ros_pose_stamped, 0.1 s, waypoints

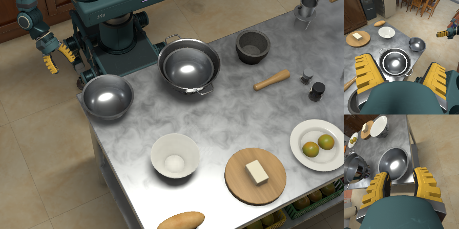R 444 -368 198, 74 25 -63, 3 -94 -33, 47. L 501 173 410, 47 -73 -50, -84 -55 1, 87. Camera 1580 -590 1695, -45 27 -85, 46 89 4
right_pose: {position: {x: 0.4437, y: -0.3683, z: 0.1977}, orientation: {x: -0.901, y: 0.053, z: -0.400, w: 0.162}}
right_gripper: {position: 0.0474}
left_pose: {position: {x: 0.5012, y: 0.1726, z: 0.4096}, orientation: {x: 0.764, y: -0.409, z: 0.436, w: 0.242}}
left_gripper: {position: 0.0870}

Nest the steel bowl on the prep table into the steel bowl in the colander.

right_pose: {position: {x: 0.4555, y: -0.3599, z: 0.1428}, orientation: {x: -0.903, y: 0.120, z: -0.363, w: 0.194}}
right_gripper: {position: 0.0460}
left_pose: {position: {x: 0.5012, y: 0.1727, z: 0.4096}, orientation: {x: 0.764, y: -0.409, z: 0.436, w: 0.242}}
